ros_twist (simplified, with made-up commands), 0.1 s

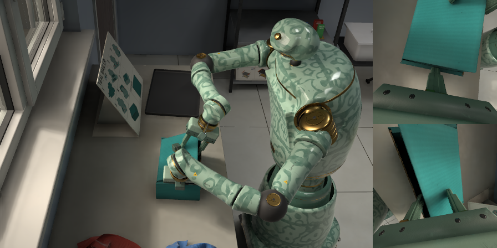R 500 72 837, 38 -5 -92, 91 -14 39, 56. L 554 221 809, -5 -43 -90, -99 14 -2, 0. Base. Camera 689 1274 1941, -11 -77 -63, -99 11 4

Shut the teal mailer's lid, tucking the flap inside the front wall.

right_twist: {linear: {x: -0.039, y: 0.005, z: -0.024}, angular: {x: 0.11, y: 0.69, z: -0.04}}
right_gripper: {position: 0.073}
left_twist: {linear: {x: 0.000, y: 0.000, z: 0.000}, angular: {x: 0.00, y: 0.00, z: 0.00}}
left_gripper: {position: 0.000}
cmd_vel: {linear: {x: 0.000, y: 0.000}, angular: {z: 0.00}}
